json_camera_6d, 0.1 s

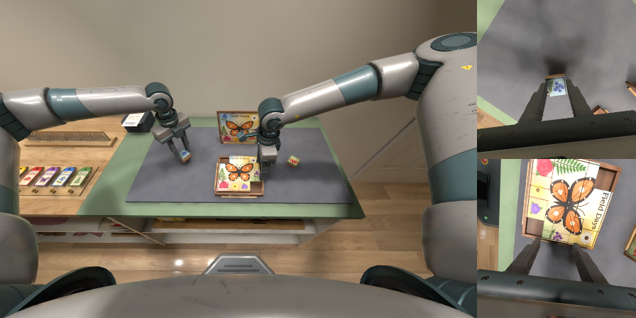R 90 38 637, 0 61 79, -5 -79 61, 70. L -241 -27 686, 0 61 79, 64 -61 47, 42. Base. Head 0 52. Camera 607, 0 -61 -79
{"right": {"position": [0.090, 0.038, 0.637], "rotation": [-0.999, 0.041, -0.036, -0.055, -0.790, 0.611], "gripper": 0.070}, "left": {"position": [-0.241, -0.027, 0.686], "rotation": [-0.769, -0.507, 0.390, 0.639, -0.608, 0.471], "gripper": 0.042}, "base": [0.000, 0.000, 0.000], "head": [-0.003, 0.908]}

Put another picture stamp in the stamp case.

{"right": {"position": [0.142, 0.014, 0.646], "rotation": [-0.945, 0.258, -0.202, -0.328, -0.747, 0.578], "gripper": 0.056}, "left": {"position": [-0.185, -0.035, 0.676], "rotation": [-0.889, -0.362, 0.279, 0.458, -0.703, 0.544], "gripper": 0.032}, "base": [0.000, 0.000, 0.000], "head": [-0.003, 0.908]}
